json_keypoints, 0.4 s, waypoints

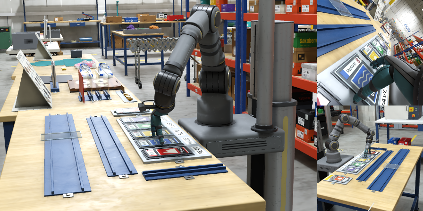R 321 204 21, -4 0 -100, -1 -100 0, 81, tips 13 -10 103, 18 87 104, 4 89 105. Base. Camera 648 1628 423, -22 -95 -20, -97 23 -2
{"arm": {"points": [325.3, 205.0, 140.5, 321.4, 254.8, 20.4, 320.2, 154.2, 20.8], "thumb": [12.9, -10.0, 103.4], "index": [17.7, 87.5, 104.2], "middle": [3.6, 89.0, 105.2]}, "base": [0.0, 0.0, 0.000]}

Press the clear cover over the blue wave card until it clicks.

{"arm": {"points": [325.2, 203.3, 146.1, 319.3, 242.7, 26.3, 318.9, 164.4, 26.2], "thumb": [12.7, 5.1, 104.1], "index": [17.6, 73.4, 105.0], "middle": [3.6, 77.2, 105.3]}, "base": [-0.1, -0.1, 0.000]}
